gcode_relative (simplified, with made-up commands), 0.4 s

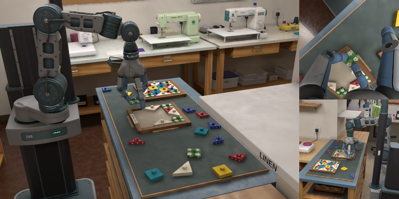R 245 413 80, 0 -1 -100, -12 99 -1, 21, tips 0 -19 158, 108 0 150, 0 21 158, -108 0 150. Base. Camera 1373 183 547, -89 23 -39, 27 96 -4

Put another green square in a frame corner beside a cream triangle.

G91 G1 X30.8 Y9.0 Z-5.0 A0.0 B0.4 C-5.4 S5.9
